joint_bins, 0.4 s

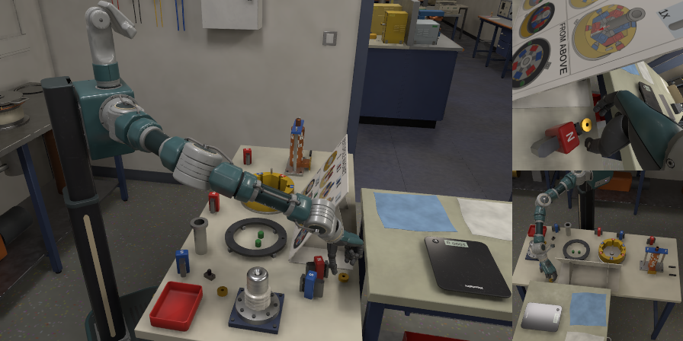R joints 84 77 -114 49 140 -38 -67, 502 -660 857, 2 -16 -99, 97 22 -2, 52, tips 15 13 124, 24 80 126, 6 80 126, -10 41 66, -22 39 59. Torso joints 695. Base. Camera -124 -1311 1601, 42 78 -46, 88 -47 0

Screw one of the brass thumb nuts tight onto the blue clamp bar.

111 119 134 117 143 132 117 112 128 132 128 128 124 128 128 124 128 128 128 128 128 128 128 128 128 128 128
